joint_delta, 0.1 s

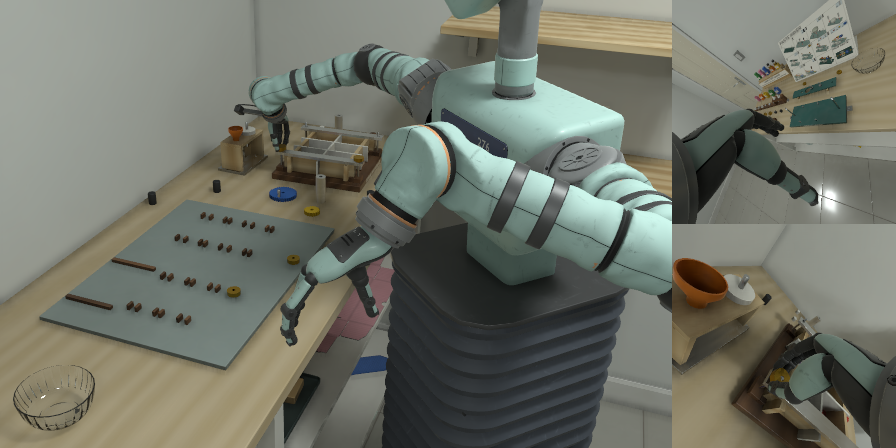R joints -28 83 9 65 86 -93 137, 129 -801 86, 0 0 -100, -70 -71 0, 17, tips 12 26 104, 20 53 105, 5 58 105. L joints 71 88 -42 113 108 -94 74, 484 315 361, 0 0 -100, -100 0 0, 81, tips 13 10 103, 18 -89 104, 3 -90 105. Torso joints 294. Base. Camera 754 893 828, -38 -79 -48, -91 42 2

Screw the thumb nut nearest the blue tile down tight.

R469501519520491520484485t502520492i499493497m499486494 L500501500501500501500500 B500500500
